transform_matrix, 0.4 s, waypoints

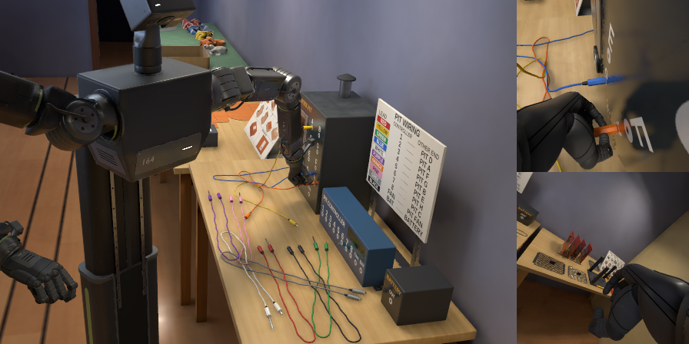R 297 -401 346, 31 14 -94, 85 40 34, 13, tips 14 22 91, 14 58 91, 6 37 62, -9 34 56, -18 33 50. L 17 742 99, 64 25 -72, 76 -32 57, 2, tips 11 -27 91, 16 -45 93, 5 -38 53, -9 -36 47, -19 -35 43. Base. Camera 1070 -786 994, -59 69 -42, 74 67 5
right matrix: -0.424 0.850 0.313 0.297 0.906 0.399 0.143 -0.401 -0.003 0.344 -0.939 0.346; gripper: 0.013; thumb: 0.014 0.022 0.091; index: 0.014 0.058 0.091; middle: 0.006 0.037 0.062; ring: -0.009 0.034 0.056; little: -0.018 0.033 0.050
left matrix: 0.096 0.759 0.644 0.017 0.914 -0.324 0.245 0.742 0.395 0.565 -0.724 0.099; gripper: 0.002; thumb: 0.011 -0.027 0.091; index: 0.016 -0.045 0.093; middle: 0.005 -0.038 0.053; ring: -0.009 -0.036 0.047; little: -0.019 -0.035 0.043
base: 0.000 0.000 0.000

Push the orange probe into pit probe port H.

right matrix: -0.423 0.851 0.312 0.297 0.906 0.399 0.142 -0.401 -0.003 0.343 -0.939 0.346; index: 0.014 0.057 0.091; little: -0.018 0.033 0.049
left matrix: 0.197 0.837 0.511 0.021 0.863 -0.396 0.314 0.747 0.465 0.379 -0.800 0.096; gripper: 0.000; thumb: 0.017 -0.044 0.081; index: 0.020 -0.027 0.079; little: -0.018 -0.035 0.043
base: 0.000 0.000 0.001
